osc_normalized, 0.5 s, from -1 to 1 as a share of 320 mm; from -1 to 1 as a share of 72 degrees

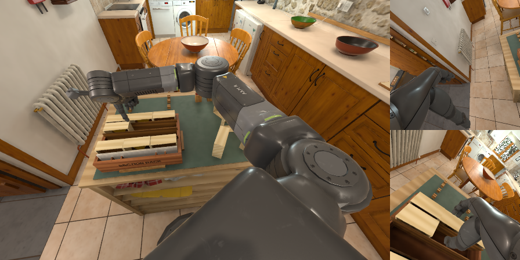R 576 -87 190, 2 1 -100, 87 -50 1, 55, tips 15 11 125, 23 82 126, 7 82 125, -10 41 61, -21 38 58. L 459 429 530, 0 -1 -100, -100 0 0, 96, tips 15 12 123, 21 -106 124, 4 -106 125, -13 -107 122, -28 -104 102. Base. Head -38 50. Camera 55 -44 604, 50 -39 -77, -61 -79 1

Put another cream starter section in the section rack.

[-0.249, -0.356, 0.032, -0.003, -0.002, 0.082, -0.16, 0.000, 0.000, 0.000, 0.000, 0.000, 0.000, 0.000, 0.000, 0.000, 0.000, -0.002, 0.007, 0.000, 0.000, 0.000, 0.000, 0.001, -0.001, 0.000, 0.000, 0.000, -1.00, 0.000, 0.000, 0.000, 0.000, 0.000, 0.000, 0.000, 0.000, 0.000, 0.000, 0.000, 0.000, 0.000, 0.000, 0.000, 0.000, 0.000, 0.000, 0.000, 0.000]
